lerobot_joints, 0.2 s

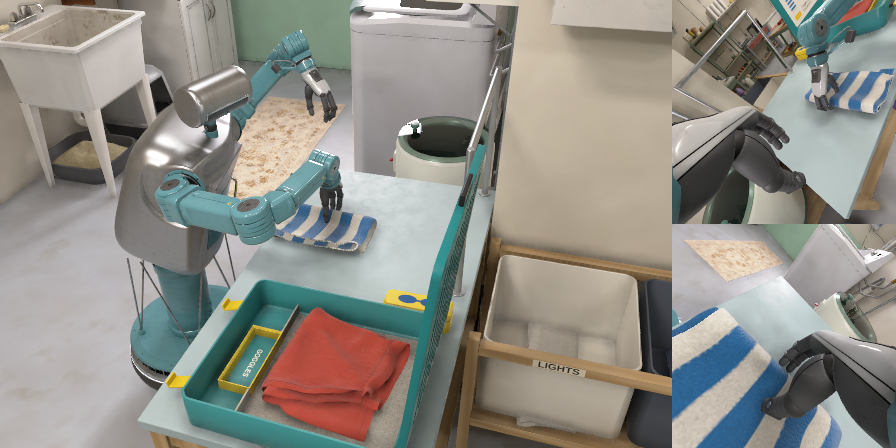R joints 125 35 -92 103 107 -65 -13, 541 -65 829, -2 -14 -99, 17 98 -14, 55, tips 15 12 125, 21 82 125, 4 82 125. L joints 152 58 -81 118 111 -84 33, 474 184 1022, 0 0 -100, -82 57 0, 50, tips 15 -14 125, 21 -79 126, 4 -79 126. Torso joints 69. Base. Camera 834 -1613 1893, -15 81 -57, 99 15 -4
{"right_j1.pos": 125.2, "right_j2.pos": 35.0, "right_j3.pos": -91.8, "right_j4.pos": 103.4, "right_j5.pos": 107.3, "right_j6.pos": -64.7, "right_j7.pos": -13.2, "right_grip.pos": 58, "right_thumb_x.pos": 14.9, "right_thumb_y.pos": 11.7, "right_thumb_z.pos": 124.5, "right_index_x.pos": 21.3, "right_index_y.pos": 82.0, "right_index_z.pos": 125.3, "right_middle_x.pos": 4.1, "right_middle_y.pos": 82.0, "right_middle_z.pos": 125.3, "left_j1.pos": 151.8, "left_j2.pos": 57.7, "left_j3.pos": -80.6, "left_j4.pos": 117.5, "left_j5.pos": 110.5, "left_j6.pos": -84.1, "left_j7.pos": 32.8, "left_grip.pos": 52, "left_thumb_x.pos": 15.1, "left_thumb_y.pos": -14.4, "left_thumb_z.pos": 124.6, "left_index_x.pos": 21.1, "left_index_y.pos": -79.2, "left_index_z.pos": 125.6, "left_middle_x.pos": 4.1, "left_middle_y.pos": -79.1, "left_middle_z.pos": 125.6, "t1.pos": 68.7, "forward.pos": 0.0, "left.pos": 0.0, "turn_left.pos": 0.0}

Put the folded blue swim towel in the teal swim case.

{"right_j1.pos": 124.8, "right_j2.pos": 35.1, "right_j3.pos": -92.0, "right_j4.pos": 103.7, "right_j5.pos": 106.8, "right_j6.pos": -64.3, "right_j7.pos": -13.0, "right_grip.pos": 58, "right_thumb_x.pos": 14.9, "right_thumb_y.pos": 11.4, "right_thumb_z.pos": 124.5, "right_index_x.pos": 21.2, "right_index_y.pos": 81.3, "right_index_z.pos": 125.4, "right_middle_x.pos": 4.1, "right_middle_y.pos": 82.2, "right_middle_z.pos": 125.4, "left_j1.pos": 151.8, "left_j2.pos": 57.7, "left_j3.pos": -80.6, "left_j4.pos": 117.5, "left_j5.pos": 110.5, "left_j6.pos": -84.1, "left_j7.pos": 32.8, "left_grip.pos": 52, "left_thumb_x.pos": 15.0, "left_thumb_y.pos": -14.6, "left_thumb_z.pos": 124.6, "left_index_x.pos": 21.0, "left_index_y.pos": -79.8, "left_index_z.pos": 125.6, "left_middle_x.pos": 4.1, "left_middle_y.pos": -79.0, "left_middle_z.pos": 125.6, "t1.pos": 68.7, "forward.pos": -0.1, "left.pos": 0.1, "turn_left.pos": 0.0}
